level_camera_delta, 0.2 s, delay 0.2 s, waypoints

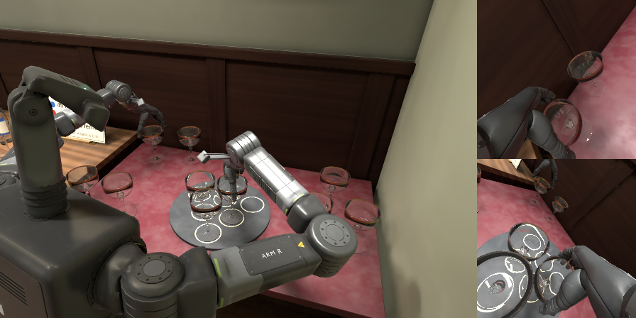R -19 592 768, 0 100 0, -20 0 98, 91, tips 15 -7 124, 21 99 125, 4 97 126, -13 93 122, -28 94 108. L -354 596 1146, 0 100 0, -62 0 -78, 96, tips 15 16 121, 21 -109 122, 4 -109 124, -13 -110 120, -28 -103 103. Base. Camera 742, 0 54 84, 100 -1 0

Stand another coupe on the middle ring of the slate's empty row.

R500506500500499500487t500503501i500498501m500499500r500499500l500500500 L500514500500499500497t500498502i500509503m500514502r500516502l500507504 B500500500
